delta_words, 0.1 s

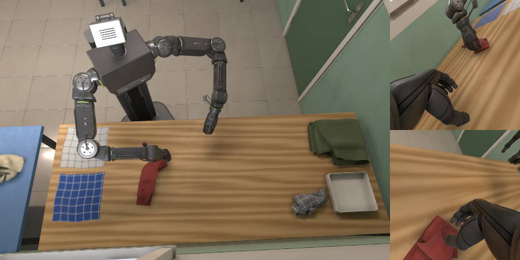R -194 1390 398, -28 94 -18, 79 33 52, 26, tips 13 22 104, 18 59 105, 3 61 105, -10 60 102, -23 62 92. L 71 1315 559, -6 99 -13, 38 14 91, 52, tips 12 -7 105, 18 -71 105, 3 -72 105, -11 -72 102, -23 -72 92. Base. Camera 2217, 0 92 38, 100 0 0

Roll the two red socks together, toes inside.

R right 1 down 14 away 1 tipleft 1 open 3t500497500i500501500m500498500l500499500 L right 0 open 1t500500500i500500500m500500500r500500500l499497499 B500500500
